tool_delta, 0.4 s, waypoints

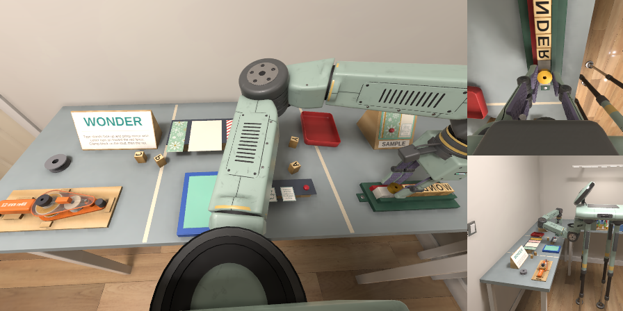R 399 396 217, 0 100 0, 1 0 -100, 26. Base. Head -3 52. Camera 460, 0 79 62, 100 0 0

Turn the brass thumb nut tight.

R500500500500500441515 B500500500 E499499
